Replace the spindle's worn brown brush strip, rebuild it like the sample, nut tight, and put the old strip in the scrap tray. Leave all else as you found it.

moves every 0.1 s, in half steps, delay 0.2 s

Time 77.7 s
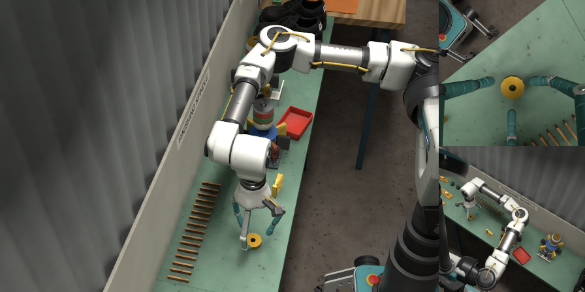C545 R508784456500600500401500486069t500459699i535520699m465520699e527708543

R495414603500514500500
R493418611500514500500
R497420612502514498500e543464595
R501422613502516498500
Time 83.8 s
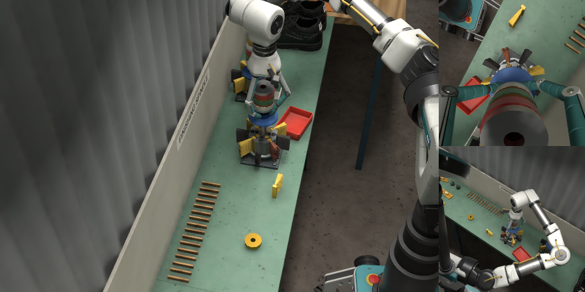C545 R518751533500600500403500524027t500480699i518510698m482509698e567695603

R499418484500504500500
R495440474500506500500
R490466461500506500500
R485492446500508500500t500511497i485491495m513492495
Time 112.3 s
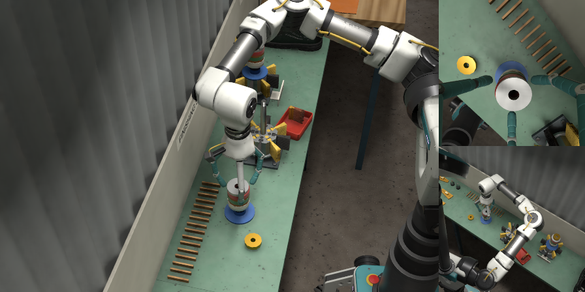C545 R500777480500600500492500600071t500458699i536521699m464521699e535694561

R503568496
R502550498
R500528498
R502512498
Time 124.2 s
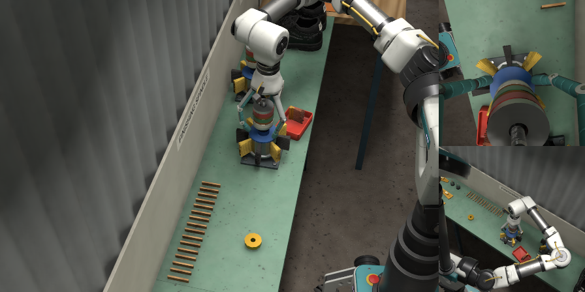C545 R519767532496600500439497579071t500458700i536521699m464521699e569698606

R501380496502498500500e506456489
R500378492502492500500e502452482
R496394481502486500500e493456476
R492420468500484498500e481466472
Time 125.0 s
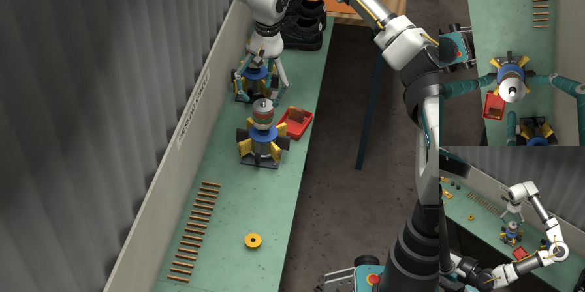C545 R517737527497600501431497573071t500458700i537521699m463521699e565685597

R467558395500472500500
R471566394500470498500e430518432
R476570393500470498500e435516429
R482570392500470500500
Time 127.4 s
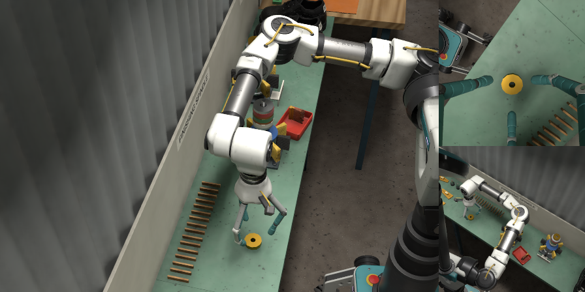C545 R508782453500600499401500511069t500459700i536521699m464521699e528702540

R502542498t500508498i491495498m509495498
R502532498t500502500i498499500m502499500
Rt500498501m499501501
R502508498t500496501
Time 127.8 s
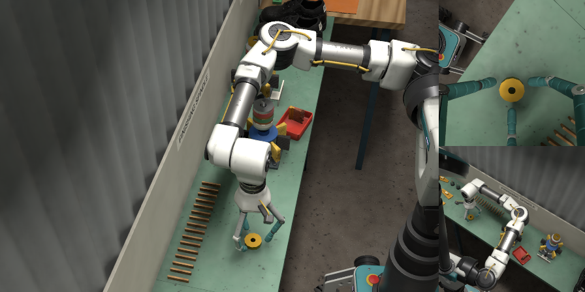C545 R508792454500600500401500511051t500468699i527516698m473516698e527708540

Ri502501500
hold
hold
Rt500503500i498499501m503498500
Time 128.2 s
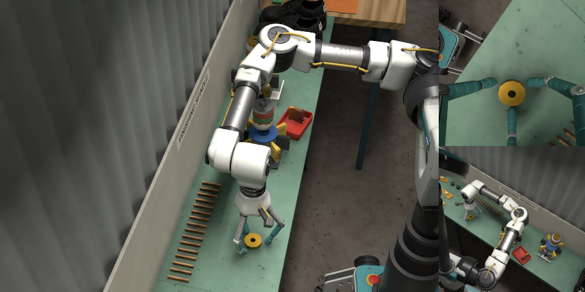C545 R508794454500600499401500511058t500465700i531518699m470518700e527709540

Rt500509500i493496501m508495500
Rt500513500i490494500m511493500
Rt500512500i489493500m510494500
Rt500503499i496497499m504497499
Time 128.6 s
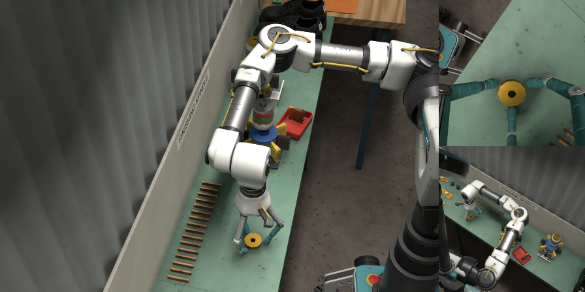C545 R508794454500600499401500511041t500474700i524514700m477513700e527709540

Rt500507497i491494497m510493496
R500496498t500509496i489493495m513492495
R502482498500498500500i489494496m512493496
R502464500m511493496
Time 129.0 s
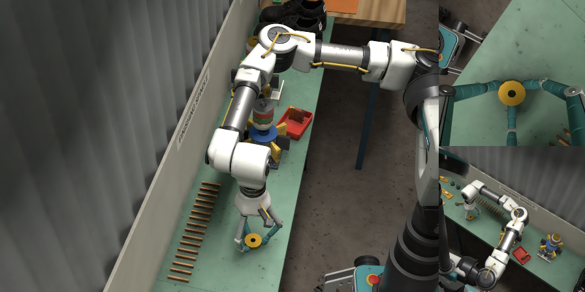C545 R508794454500600500401500511037t500475699i522513700m479512700e527709540

R504440511500492500500
R506420528500488500500
R511408555502484500500t500510497i488493496m513491495e521452557
R514404579500482500500t500511497i486492495m515490494e528452580
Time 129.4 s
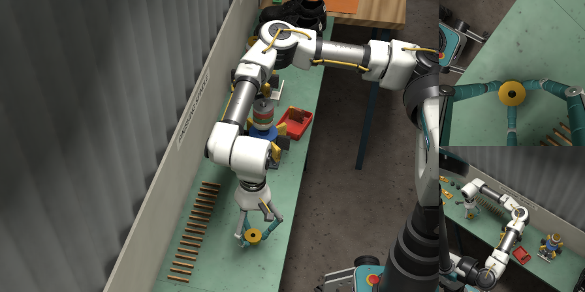C545 R508786456500600499400500508037t500475699i522513699m479513699e528705542

R516408597502480500500t500513497i484490495m516489494e534456591
R517416606500478498500e539466598
R517424612502478498500i485490495
R517428614502480498500
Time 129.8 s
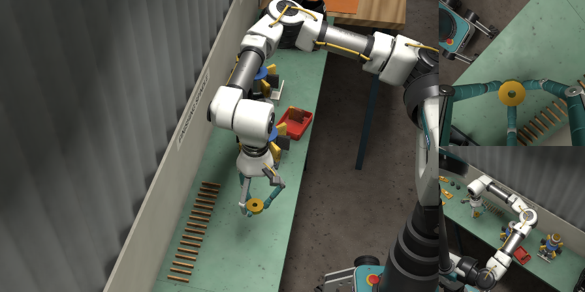C545 R510770471500600499400500496036t500475699i521513699m479512699e533697557

R519430614502480500500
R519430614500480500500
R519432614500478498500
R517430614502478498500e563490587
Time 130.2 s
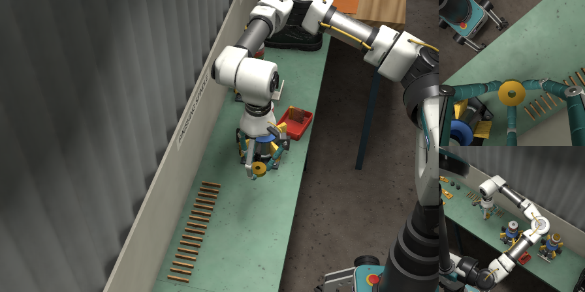C545 R513759491500600500401500484036t500475699i522513699m479512699e542694575

R517430614502480498500e567486580
R517430614502480500500
R519430612502480500500
R518436610502480500500
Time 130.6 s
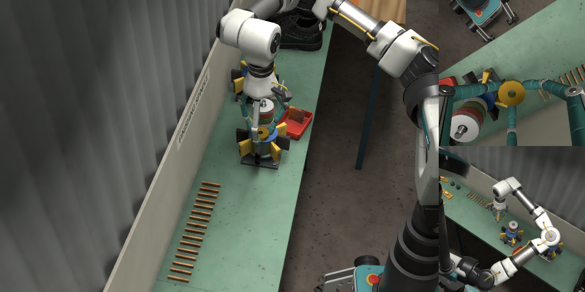C545 R515747511500600500404500472036t500475699i522513699m479512699e553692589

R515446595502482500500
R512462578502486500500
R510486551502490498500
R506506530
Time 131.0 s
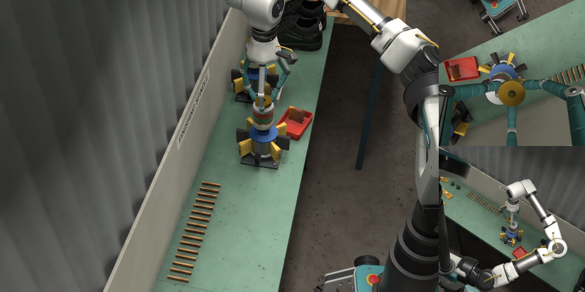C545 R518738529500600500408500461036t500475699i522513699m479512699e563693599

R504512511
hold
Rm515488495
hold
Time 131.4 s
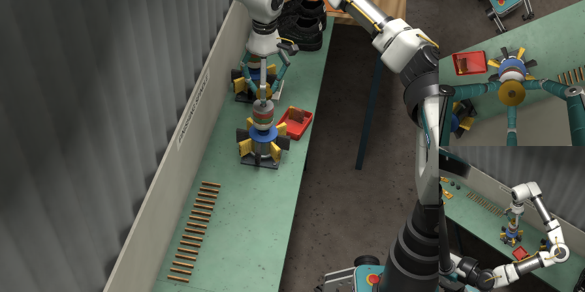C545 R518739533500600501409501459036t500475699i522513699m479512699e565694602

hold
R501504496e507504508
R499510496e507504508
R501516496
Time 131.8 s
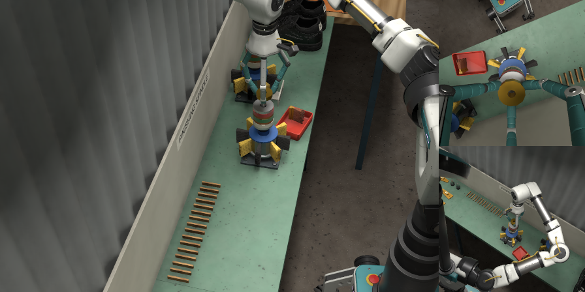C545 R518740533500600501409501459036t500475699i521513699m479512699e565694602

R500518498
R502518498i486489495m516489494
R502516498
hold
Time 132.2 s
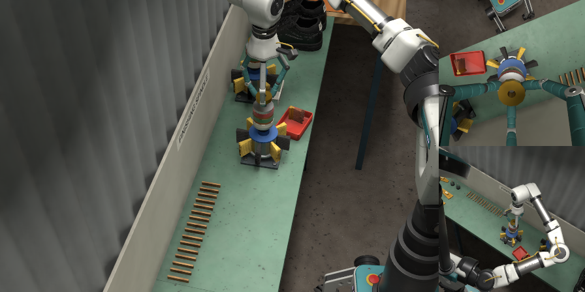C545 R518743533501600501409501459036t500475699i521513699m479512699e566695602

hold
hold
R503498496500512500500
R503498496500530500500
R502498498500568502500
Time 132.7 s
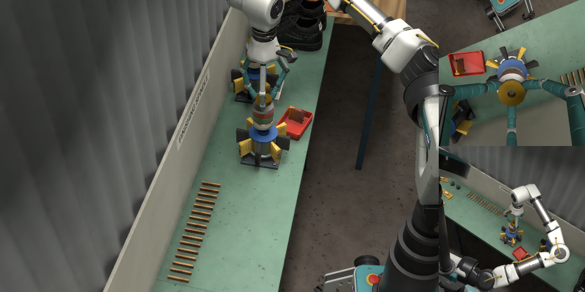C545 R518744533500600501409501459036t500475699i522512699m479512699e566696602

R502498498500602502500e515490507
R503498496502624502500
R503498496502634500500
R503498496502636500500t500513497i485491495m514488495e512484502
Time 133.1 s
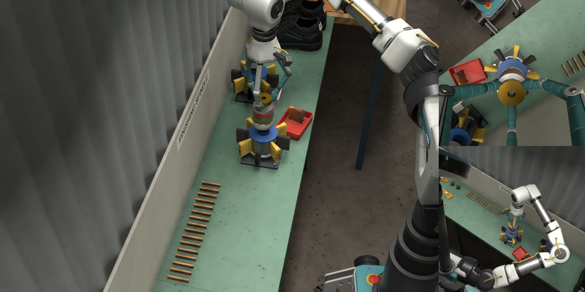C545 R518744533500600500400500500036t500475699i522512699m479512699e567694603

R503498496500636500500
R505498497500636502500
R505498497502636500500e515484505
R503498496502638500500
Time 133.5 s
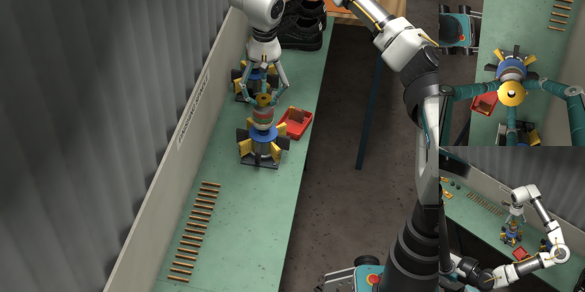C545 R518744533500600501430500571036t500475699i521512699m479512699e568691603

R503498495502636500500
R503498495502636500500e512482501
R503498495502636502500
R503498495502638502500
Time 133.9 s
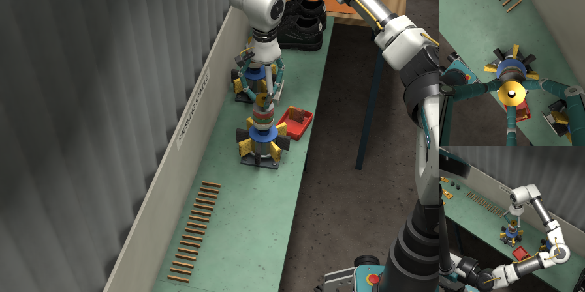C545 R518744533500600501502499600036t500475699i521512699m479512699e570688602

R503498495502638502500i486489495m515487494e512484501
R501498496500636500500
R501498496500636500500e515480499
R501498496500636500500
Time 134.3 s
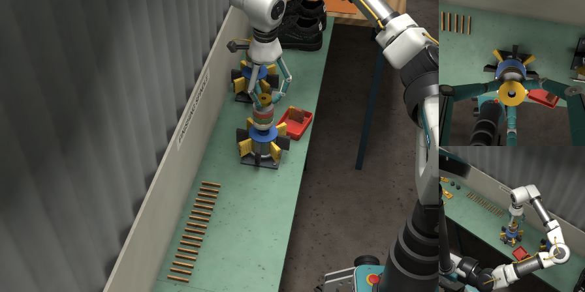C545 R519744533500600501574499567036t500475699i522512699m479512699e571684601

R499498496502636500500
R499498496502636500500e511480496
R499498496502636500500
R501498496502638500500
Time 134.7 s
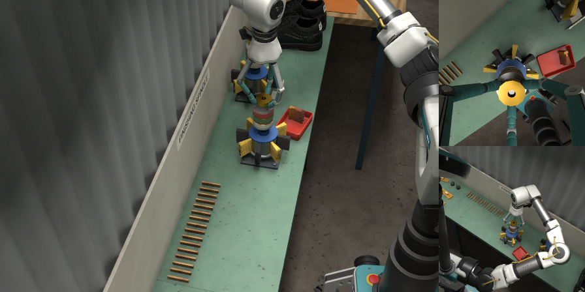C545 R518745533501600501600499494036t500475699i522512699m479512699e573680600

R501498496502638500500e515480497
R500498498500638500500
R500498498500636502500i485491496m513487495e517478495
R500498498500636502500
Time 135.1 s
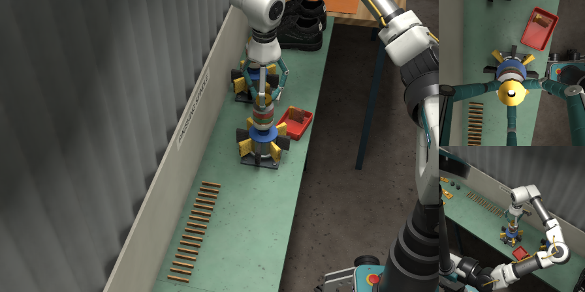C545 R518745532501600501565500424036t500475699i522511699m479511699e575676599

R500498498502632500500
R500498498502616500500e514478493
R500498498500592500500
R502498498500558500500
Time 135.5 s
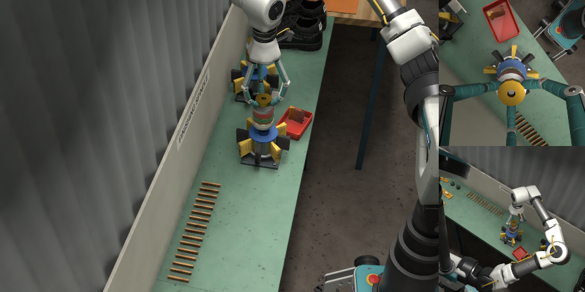C545 R518745532500600500501500400036t500475699i522512699m479511699e577673598

hold
R500498498500510500500
hold
Ri487490495
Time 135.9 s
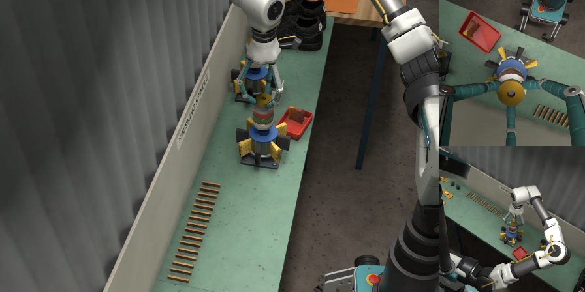C545 R518745532501600500459500409036t500474699i521512699m478511699e578670597

R502500498500498500500t500510497i490493496m511491496
R502500498500492500500t500503499i497498499m504497499
R502498498500482500500t500499500i500501500m499500500
R502498498500456500500t500499500i501500500m499501500
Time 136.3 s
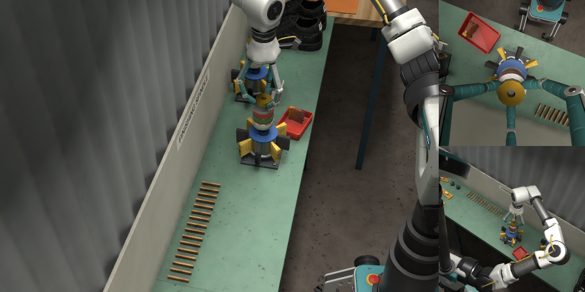C545 R518745533501600500460500408037t500474699i522512699m478511699e578670597

R502498498500426500500t500498500i502500500m499501500e494518509
R503498496500398500500t500498500i502500500m498501500
R502498498500382500500t500495500i505501500m495503500
R501498496500372500500i504502500m496503500e489528514
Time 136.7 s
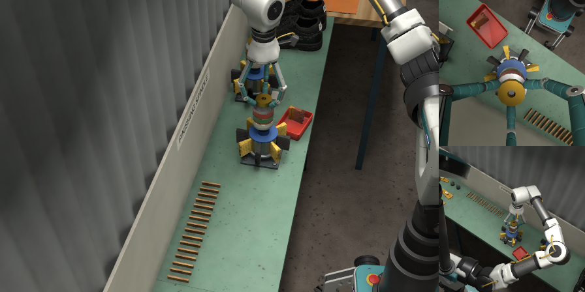C545 R518745533501600500495500400043t500471699i524514699m476512699e577673598

R500498498500370500500t500498500m497503500
R503496496500368500500
R503496496498368500500e490528510
R503498496498368500500
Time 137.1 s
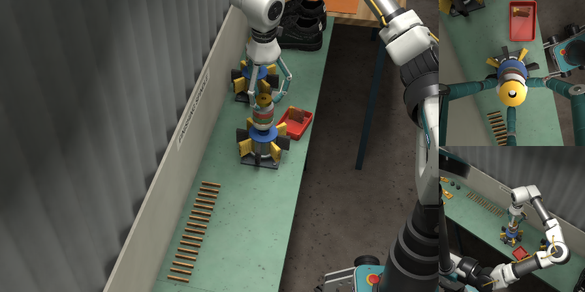C545 R518745533500600501565500424052t500467699i528516699m472515699e575677600

R502498498500368500500
R502498498500368500500e491522506
R503496496500368500500
R503496496500370500500
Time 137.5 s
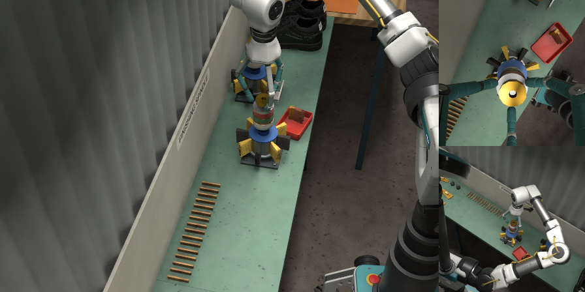C545 R518745533501600501600499492052t500468699i528516699m472516699e573681601

R502498498500370500500
R502498498500368500500e494524509
R502498498498368498500
R503496496500368500500
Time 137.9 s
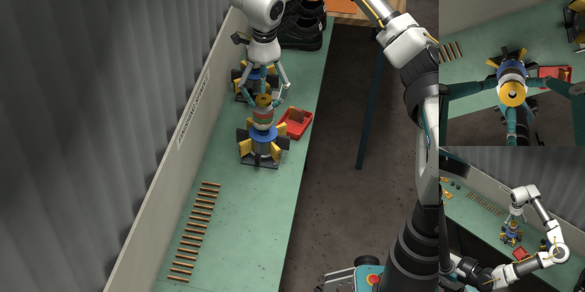C545 R518745533500600501577499564052t500468699i528516699m472516699e571685601

R503498496500368500500e491524504
R503498496500368500500
R502498498500368498500e496520507
R502496498498368500500
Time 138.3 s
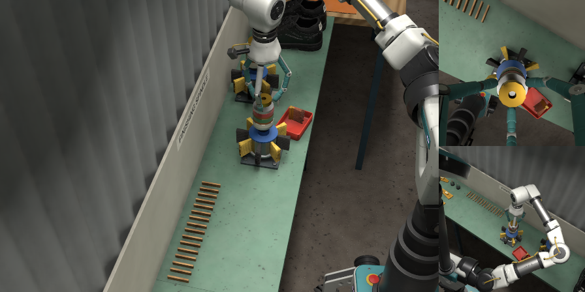C545 R518745533500600501510499599052t500468699i528516699m472516699e569688602

R500498498498370500500
R502496498498370500500e495522505
R503498496500368500500
R503496496500368500500
